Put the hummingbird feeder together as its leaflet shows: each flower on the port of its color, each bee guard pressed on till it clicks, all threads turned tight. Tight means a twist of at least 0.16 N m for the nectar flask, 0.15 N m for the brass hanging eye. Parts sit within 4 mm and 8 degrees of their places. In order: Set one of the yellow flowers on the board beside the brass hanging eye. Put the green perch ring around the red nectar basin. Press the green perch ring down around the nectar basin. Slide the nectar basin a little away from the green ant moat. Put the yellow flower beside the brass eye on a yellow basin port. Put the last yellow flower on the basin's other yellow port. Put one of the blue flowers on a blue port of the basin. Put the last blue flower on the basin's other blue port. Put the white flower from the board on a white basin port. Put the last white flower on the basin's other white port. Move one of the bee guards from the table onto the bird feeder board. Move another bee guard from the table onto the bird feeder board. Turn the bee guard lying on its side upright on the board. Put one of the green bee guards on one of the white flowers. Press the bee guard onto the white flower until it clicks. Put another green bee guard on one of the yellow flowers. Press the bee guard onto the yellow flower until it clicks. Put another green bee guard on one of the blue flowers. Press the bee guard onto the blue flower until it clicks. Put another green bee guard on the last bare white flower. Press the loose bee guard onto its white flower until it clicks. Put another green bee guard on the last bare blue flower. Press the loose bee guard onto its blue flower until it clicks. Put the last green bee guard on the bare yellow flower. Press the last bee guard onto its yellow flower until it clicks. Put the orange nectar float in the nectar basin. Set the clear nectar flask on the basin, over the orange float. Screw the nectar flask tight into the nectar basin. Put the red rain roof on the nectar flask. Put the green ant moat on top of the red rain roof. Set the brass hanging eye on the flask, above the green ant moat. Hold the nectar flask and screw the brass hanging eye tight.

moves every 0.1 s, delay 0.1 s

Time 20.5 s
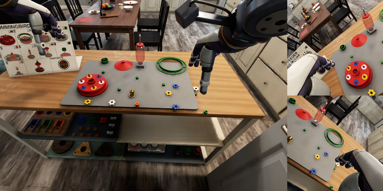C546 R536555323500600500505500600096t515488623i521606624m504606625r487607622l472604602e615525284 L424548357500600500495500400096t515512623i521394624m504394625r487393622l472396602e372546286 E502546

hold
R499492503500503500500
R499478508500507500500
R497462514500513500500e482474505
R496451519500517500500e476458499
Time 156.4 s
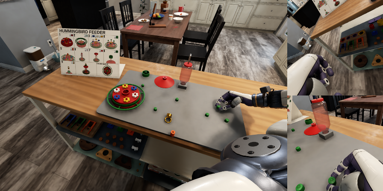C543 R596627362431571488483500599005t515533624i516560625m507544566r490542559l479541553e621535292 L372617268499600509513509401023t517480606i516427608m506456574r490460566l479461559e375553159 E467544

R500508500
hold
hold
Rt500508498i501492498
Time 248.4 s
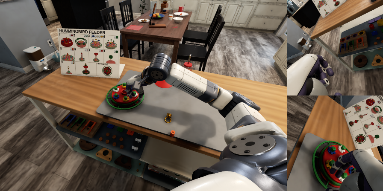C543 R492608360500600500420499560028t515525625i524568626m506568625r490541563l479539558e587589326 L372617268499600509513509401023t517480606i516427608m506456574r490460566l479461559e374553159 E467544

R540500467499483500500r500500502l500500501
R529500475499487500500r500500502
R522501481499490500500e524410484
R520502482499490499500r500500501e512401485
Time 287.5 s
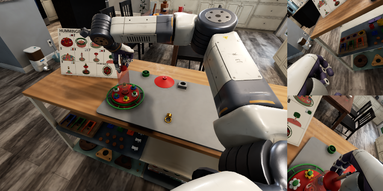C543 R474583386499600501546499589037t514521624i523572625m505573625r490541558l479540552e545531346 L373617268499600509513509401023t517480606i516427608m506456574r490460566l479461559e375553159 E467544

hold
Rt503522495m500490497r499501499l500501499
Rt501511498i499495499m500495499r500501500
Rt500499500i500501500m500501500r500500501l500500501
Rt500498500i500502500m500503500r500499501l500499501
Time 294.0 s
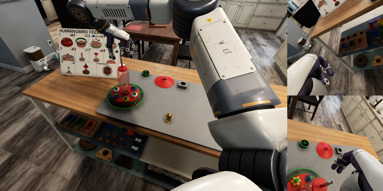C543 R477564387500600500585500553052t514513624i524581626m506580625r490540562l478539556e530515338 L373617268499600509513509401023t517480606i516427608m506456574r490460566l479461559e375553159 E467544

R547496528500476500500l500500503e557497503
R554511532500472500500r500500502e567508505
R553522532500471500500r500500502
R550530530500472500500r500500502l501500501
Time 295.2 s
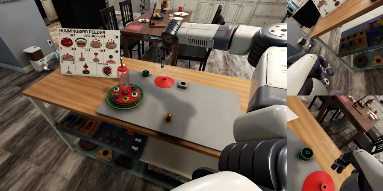C543 R528599418501600500489501599052t514513624i523581626m506580625r490540566l479539560e588540334 L372617268499600509513509401023t517480606i516427608m506456574r490460566l479461559e375553159 E467544

R524537515501480501500
R513523509501488500500
R505509504
Re499496500
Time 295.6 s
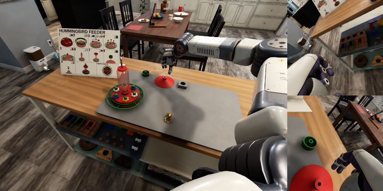C544 R535609422501600501471500596052t514513624i523581626m506580625r490540566l479539560e590545333 L372617268499600509513509401023t517480606i516427608m506456574r490460566l479461559e374553159 E467544

hold
hold
hold
Rt501505501i500495500m500496501
hold
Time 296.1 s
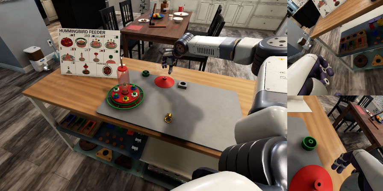C543 R535609422500600501471499596052t514513624i523581626m506580625r490540566l479539560e590544333 L372617268499600509513509401023t517480606i516427608m506456574r490460566l479461559e375553159 E467544

Rt501505500i500495500m500496500
Rt500501500i500499500m500499500
Rt500506499i500496499m500496499r500500499l500500499
Rt500502500i500498500m500497500r500500501l500499500
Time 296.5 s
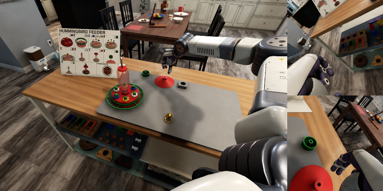C543 R535609422500600501471499596043t515518625i523576626m506576625r490540566l479539560e590544333 L372617268499600509513509401023t517480606i516427608m506456574r490460566l479461559e375553159 E467544

Rt500508499i500495499m500496499r500500499l500500499
Rt500501500i500500501m501500500r500500501l500500501
R498506499500499500500t500499500m500501500
R495517497500497500500i500502500
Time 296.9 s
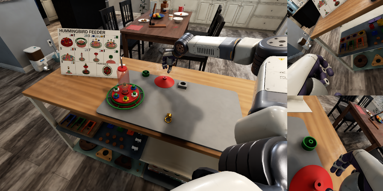C543 R535609422500600501471499596034t515524624i523572625m507573625r490540566l478539559e590544333 L372617268499600509513509401023t517480606i516427608m506456574r490460566l479461559e375553159 E467544

R494526497500496500500
R496528498
R499525499t500499500
R500520500e498510502
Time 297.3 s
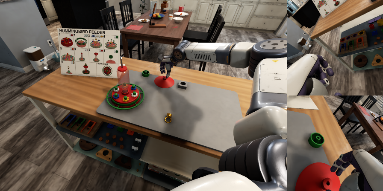C543 R533618421500600501467499594038t515521624i523574625m506574625r490540566l478539560e589546334 L372617268499600509513509401023t517480606i516427608m506456574r490460566l479461559e375553159 E467544

R500514500e499508501
Re500504500
hold
hold
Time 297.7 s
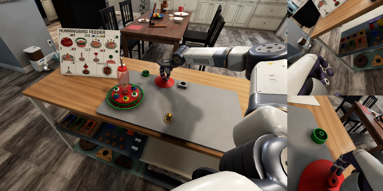C543 R533623421500600501467499594038t515520624i523574625m506574625r490540566l478539560e588549335 L372617268499600509513509401023t517480606i516427608m506456574r490460566l479461559e375553159 E467544

hold
Rt500505500i500496500m500496500
hold
Ri500496500m500496500
Rt500504500i500496500m500496500
Rt500503500i500496500m500496500
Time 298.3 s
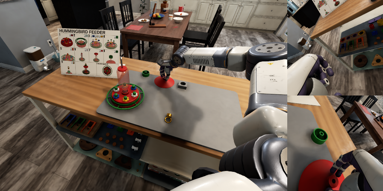C543 R533623421500600501467499595030t515525624i523570625m506570625r490540566l478539560e588549335 L372617268499600509513509401023t517480606i516427608m506456574r490460566l479461559e375553159 E467544

Rt500503500i500496500m500496500
Rt500504500i500496500m500496500
Rt500504500i500496500m500496500
Rt500499500i500496500m500496500
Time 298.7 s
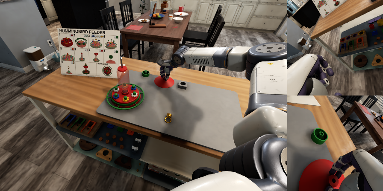C543 R533623421500600501467499595022t515528625i524564625m506565625r490540566l478539560e588549335 L372617268499600509513509401023t517480606i516427608m506456574r490460566l479461559e375553159 E467544

Rt500503499i500499500m500499500
Rt500509498i500498499m500497499r500500498l501500498
Rt501515496i499496499m500496498r500500497l501500497
R500499500t501515496i499495498m500494497
R500492500t501515496i499493498m500493497r500500497l501500497
R498482499t501514496r500500497
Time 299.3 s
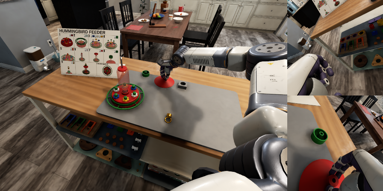C543 R533622421500600501467499595019t515530624i524564625m506564625r490540563l479539557e588549335 L372617268499600509513509401023t517480606i516427608m506456574r490460566l479461559e375553159 E467544

R493466496500499500500l501500498
R487453492500498500500t501512497i499495499r500500497l500500498
R480443488500497500500t501509498i499496499m500495498l500500498
R477442486499497500500t501510498i499495499m500494498r500501497l500500498
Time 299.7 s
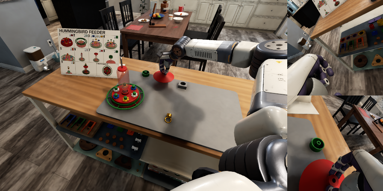C543 R530609419500600501466499594019t515530624i524564625m506564625r490540560l479539555e590546333 L372617268499600509513509401023t517480606i516427608m506456574r490460566l479461559e375553159 E467544

R475443485t501512497r500501497l500501498e497482499
R473444484499498500500t501513496i499494498l500501498e494479500
R470444482500497500500r500501498
R469445481500497500500t501513496m499493497l500501499
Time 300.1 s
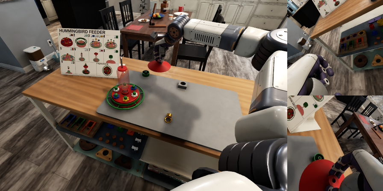C543 R520587413500600500463500593019t515530624i524563625m507564625r490541557l479540552e589540333 L372617268499600509513509401023t517480606i516427608m506456574r490460566l479461559e375553159 E467544

R467447480500497500500t501509498i499496499m499494498r499501499
R465449479499497500500r499502499l500501499
R462452477499497500500e479475504
R460455475m500495498e476473504
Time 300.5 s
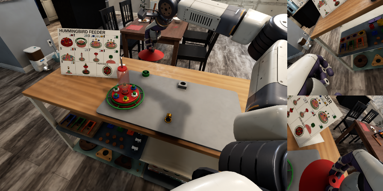C543 R505564404500600500459500591020t516529624i523564625m506564625r490543556l478542551e582530335 L372617268499600509513509401023t517480606i516427608m506456574r490460566l479461559e375553159 E467544

R457460473500498500500e475474503
R453467471500497500500e471477504
R450482470500497500500e471481504
R450498470500497500500e471486505
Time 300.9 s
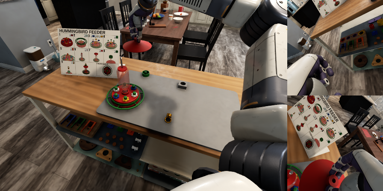C543 R490552395500600500456500590020t516529624i523564625m506564625r490543556l478542551e575522336 L372617268499600509513509401023t517480606i516427608m506456574r490460566l479461559e375553159 E467544

R458514475
R470523481499498500500
R484519490t500511497i500495499
hold
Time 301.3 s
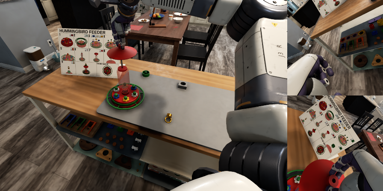C543 R475557386500600500454500589020t516529624i523564625m506564625r490543556l478542551e566519338 L373617268499600509513509401023t517480606i516427608m506456574r490460566l479461559e375553159 E467544

R500501500m500494498
hold
R500500500t501510497m500495498
R499500500
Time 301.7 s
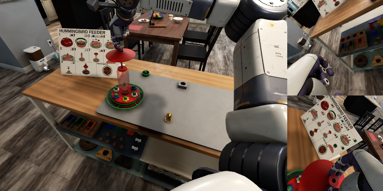C543 R474558386500600500454500589019t515529624i524563625m506564625r490543556l478542551e565520338 L372617268499600509513509401023t517480606i516427608m506456574r490460566l479461559e375553159 E467544

R499501499
R499506498t501510498
R500513498
R500518499
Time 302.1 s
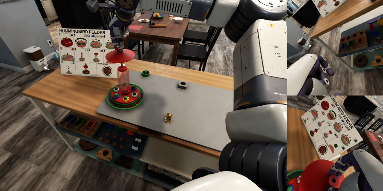C543 R474560385500600500454500589019t515529624i524563625m506564625r490543556l478542551e565520339 L372617268499600509513509401023t517480606i516427608m506456574r490460566l479461559e375553159 E467544

R500517500
R500511501
R500505500
hold
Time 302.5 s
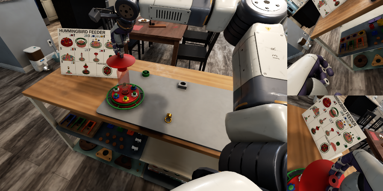C544 R474565385500600500454500589019t515529624i524563625m506564625r490543556l478542551e565523339 L372617268499600509513509401023t517480606i516427608m506456574r490460566l479461559e375553159 E467544

hold
hold
R500510500
R500519500e502504501
R500527500
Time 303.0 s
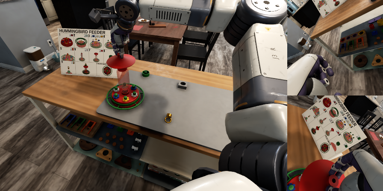C543 R474566385500600500454500589019t515529624i524563625m506564625r490543556l478542551e565523340 L372617268499600509513509401023t517480606i516427608m506456574r490460566l479461559e375553159 E467544

R500526500
R500521500
R500515500
R500508500
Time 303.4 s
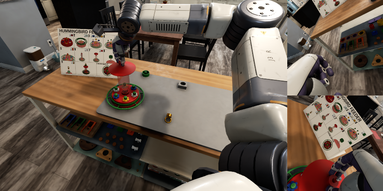C543 R474576385500600500454500589019t515529624i524563625m506564625r490543556l478542551e566526340 L372617268499600509513509401023t517480606i516427608m506456574r490460566l479461559e375553159 E467544

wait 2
Rt501508498i499497499m500496499
R500499500t500503500i500499500m500499500
R500498500t500499500i500501500m500501500
R500496500t500497500i500503500m500503500
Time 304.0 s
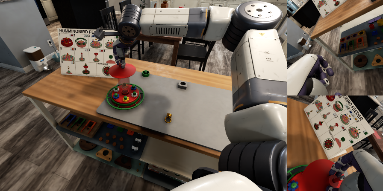C543 R474578385500600500454500589021t515529625i524564626m506565626r490543556l478542551e566527341 L372617268499600509513509401023t517480606i516427608m506456574r490460566l479461559e375553159 E467544

R500487500t500495500i500505500m500505500
R500477500t500483500i500517500m500516500r500498504l500499504
R500469501t500480500i500521500m500520500r500499504l500499503e499486495
R503469505501500500500r500498507l501498506e499488496
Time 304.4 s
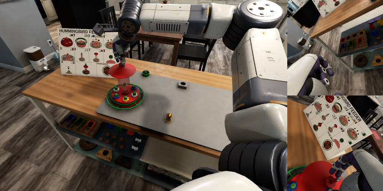C543 R474573385500600500454500589034t515522625i524570626m506571626r490542557l478541551e566526340 L372617268499600509513509401023t517480606i516427608m506456574r490460566l479461559e375553159 E467544

R511482521l500500503e503497498
R521501538501500501500i500502500m500502500r500500504l500500503e508509501
R527521548501500501500r500500502l500500502
R528531550502500501500r500500502
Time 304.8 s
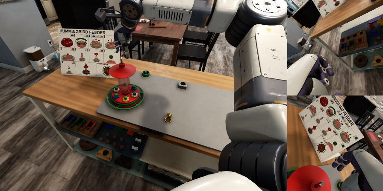C543 R478566393500600501454499589065t515507625i524587625m506587625r490541563l478540557e567524340 L373617268499600509513509401023t517480606i516427608m506456574r490460566l479461559e375553160 E467544

R526537546503500501500
R524539543t500501500r500500502l501500501
R523541541503501501500e502520504
R523543541503501501500e498519505
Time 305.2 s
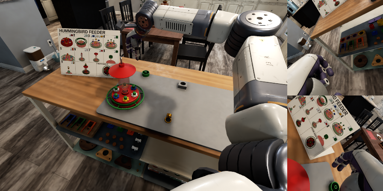C543 R488579410498600503453497588066t515506625i524587626m506587626r490540565l478540558e570533341 L372617268499600509513509401023t517480606i516427608m506456574r490460566l479461559e375553159 E467544

R523544541l500499501e496522505
R523545540502500502500e494525506
R522545539503500502500e489526508
R521545538e485527507
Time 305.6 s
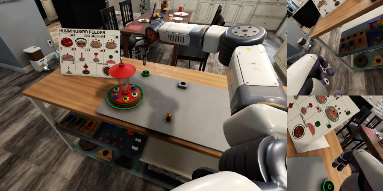C543 R497596426497600505454494589065t515507625i524587626m506587626r490540566l479539560e568541344 L372617268499600509513509401023t517480606i516427608m506456574r490460566l479461559e375553159 E467544

R518539534502500501500e482525506
R515531528502501501500
R509518517
hold
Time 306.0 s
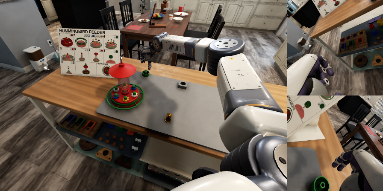C544 R505611439496600508454491589065t515507625i524587626m506587626r490540566l478539560e562551346 L372617268499600509513509401023t517480606i516427608m506456574r490460566l479461559e375553159 E467544

hold
R500499500
hold
hold
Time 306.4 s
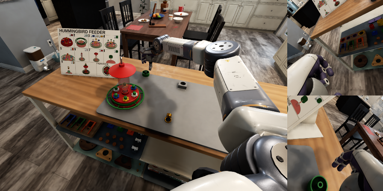C543 R505613441495600509455490589065t515507625i524587626m506587626r490540566l478539560e560552346 L372616268499600509513509401023t517480606i516427608m506456574r490460566l479461559e375553159 E467544

R497512498500499500500
R494522497500498500500
R494529497500498500500
R496526500
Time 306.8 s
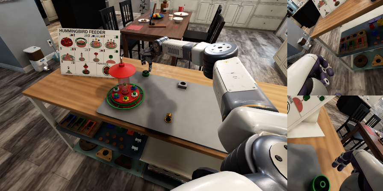C543 R505617441495600509454490588065t515507625i524587626m506587626r490540566l478539560e560554347 L372616268499600509513509401023t517480606i516427608m506456574r490460566l479461559e375553159 E467544

R499523501
R499518501
R500510501
hold
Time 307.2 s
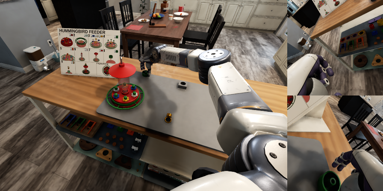C543 R504626441495600509453490588065t515507625i524587626m506587626r490540566l478539560e557560347 L372616268499600509513509401023t517480606i516427608m506456574r490460566l479461559e375553159 E467544

R500500500
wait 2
Rt500504500i500496500m500495500
hold
Ri500496500m500495500
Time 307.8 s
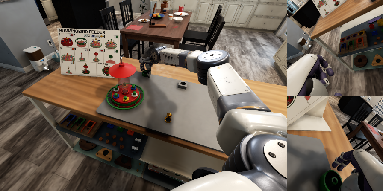C543 R504627441495599509453490588064t515507625i524586626m506586626r490540566l478539560e557560347 L372616268499600509513509401023t517480606i516427608m506456574r490460566l479461559e375553159 E467544

Rt500503500i500496500m500495500
Rt500503500i500495500m500495500
Rt500503500i500495500m500495500
Rt500504500i500495500m500494500
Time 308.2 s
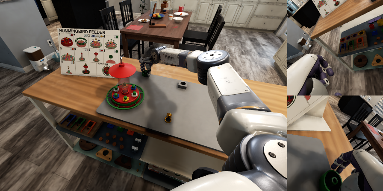C543 R504627441495599509453490588053t515512625i524581626m506579626r490540566l478539560e557560347 L372616268499600509513509401023t517480606i516427608m506456574r490460566l479461559e375553159 E467544

Rt500504500i500495500m500494500
Rt500504500i500494500m500498500
Rt500499500i500494500m500500499
Rt500504500i500498500m500497499
